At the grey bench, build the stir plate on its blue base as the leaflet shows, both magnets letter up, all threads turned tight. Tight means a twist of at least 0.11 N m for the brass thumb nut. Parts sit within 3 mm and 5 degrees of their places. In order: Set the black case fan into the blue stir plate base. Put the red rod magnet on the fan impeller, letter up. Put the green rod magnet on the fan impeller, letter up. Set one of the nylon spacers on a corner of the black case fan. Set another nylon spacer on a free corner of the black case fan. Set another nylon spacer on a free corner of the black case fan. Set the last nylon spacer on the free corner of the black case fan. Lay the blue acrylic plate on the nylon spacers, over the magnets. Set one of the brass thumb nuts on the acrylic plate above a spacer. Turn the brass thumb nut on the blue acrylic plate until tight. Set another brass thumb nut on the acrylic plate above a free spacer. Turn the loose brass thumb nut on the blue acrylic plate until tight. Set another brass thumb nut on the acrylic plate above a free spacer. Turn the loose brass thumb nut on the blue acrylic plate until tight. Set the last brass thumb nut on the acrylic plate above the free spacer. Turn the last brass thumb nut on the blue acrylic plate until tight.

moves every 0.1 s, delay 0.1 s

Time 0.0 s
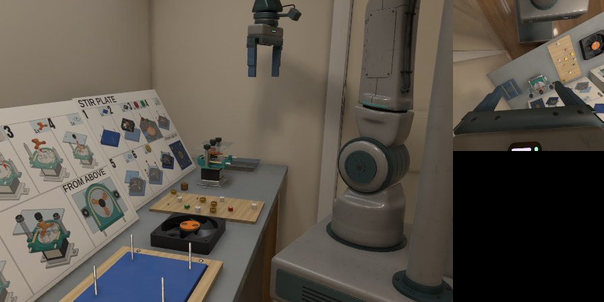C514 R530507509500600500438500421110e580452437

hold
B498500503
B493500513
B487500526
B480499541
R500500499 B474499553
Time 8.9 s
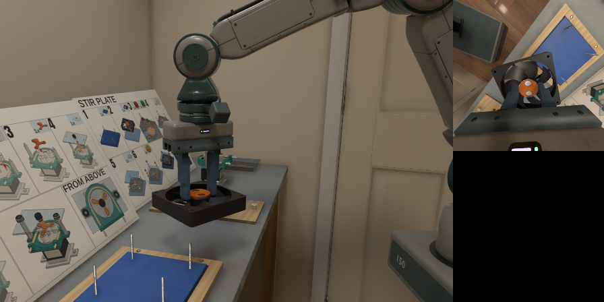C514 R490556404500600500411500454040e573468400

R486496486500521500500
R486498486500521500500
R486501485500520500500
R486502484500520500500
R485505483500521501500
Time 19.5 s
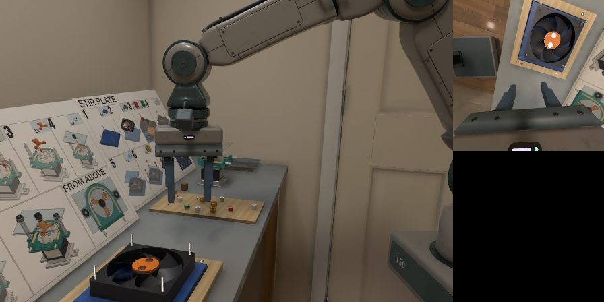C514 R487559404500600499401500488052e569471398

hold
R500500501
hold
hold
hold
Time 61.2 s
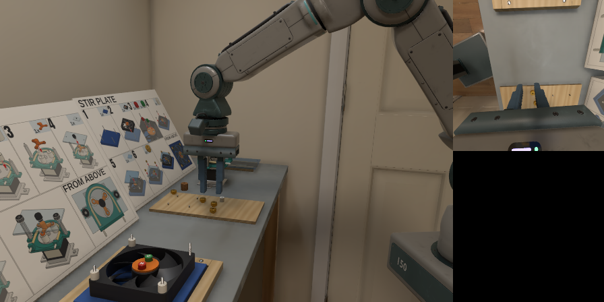C514 R496568444500600500403500524023e568471409

R509513556500511500500
R509516554500509500500
R508519547501507500500
R505522533
R503522517
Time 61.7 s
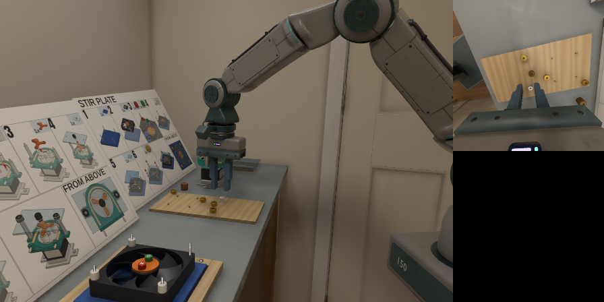C514 R501576470500600500408500540023e563476421

R501519506500500501500
R500515502
R500508500
R500503499
hold
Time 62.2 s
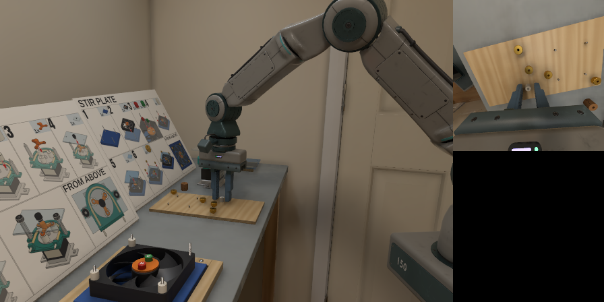C514 R502583473500600500408500540023e560480424

hold
R500500500500500500476
hold
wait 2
R500499500
R500494500
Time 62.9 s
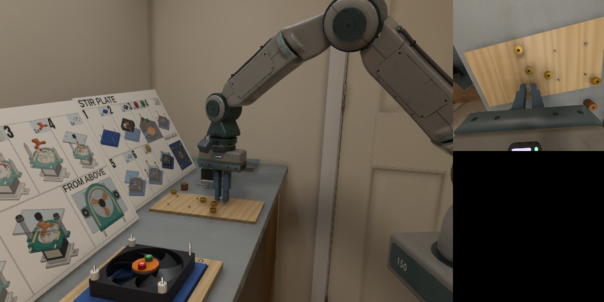C514 R502583473500600500408499540010e560480424

R500487498
R499479490500499500500
R497473479500497500500
R495473465500493499500
R494476454500490499500
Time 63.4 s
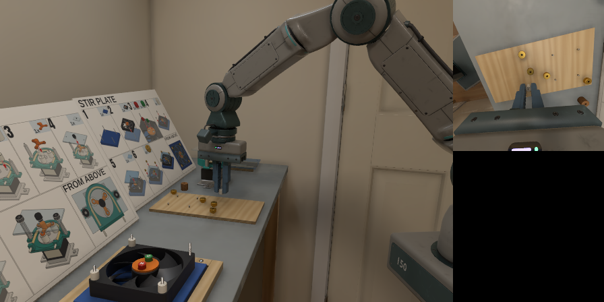C514 R501575469499600500408499538010e563476421

R492480448500489500500
R492482447500487500500
R492484446500486500500
R492486446500486500500
R492488445499485500500
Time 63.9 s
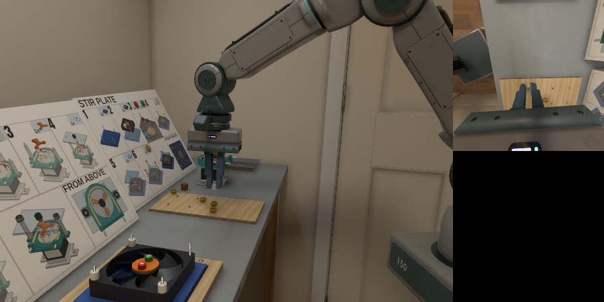C514 R497565444500600501402500519010e569470410

R492490445499485499500
R492492445500485500500
R492493444500486500500
R492497444500487500500
R492502445500489500500
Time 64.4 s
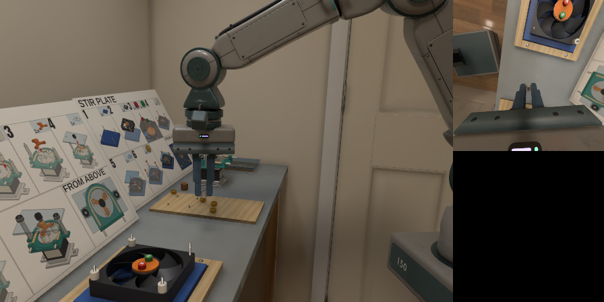C514 R492560416500600501400500493010e572468401

R493507449500491500500
R494510456499494500500
R495512471499496500500
R497511484
R500507494
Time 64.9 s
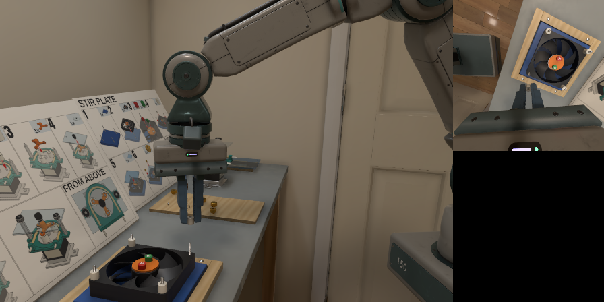C514 R488563392500600500402500478010e569472393

R500503498
hold
hold
hold
R501503498
R502507495
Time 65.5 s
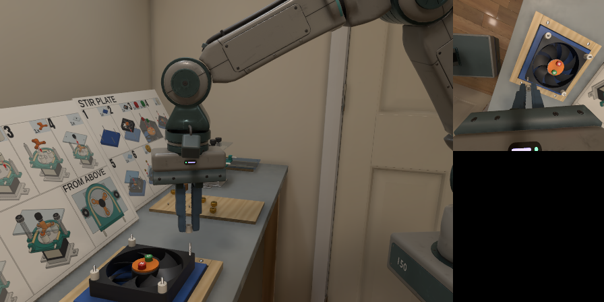C514 R488565391500600500402500478010e569472392

R502510495
R501510497
R500509499
R500508500
R500510500
